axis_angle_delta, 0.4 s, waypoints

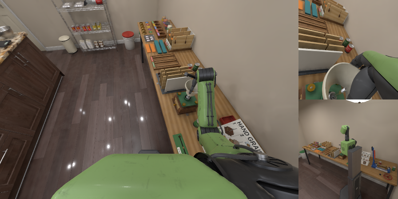R 564 -307 267, 0 0 -100, 85 -52 0, 96, tips 16 -20 119, 21 111 121, 4 110 123, -12 106 122. Base. Head 0 58. Camera 119 -1 802, 53 0 -85, 0 -100 0

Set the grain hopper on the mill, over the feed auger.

position: 0.0 0.1 -5.2; rotation: -0.05 0.06 1.00 2.0; thumb: -0.2 0.7 0.2; index: 0.0 -0.9 0.3; middle: 0.1 -0.7 0.1; ring: 0.1 -0.3 0.1
base: 0.0 0.0 0.0
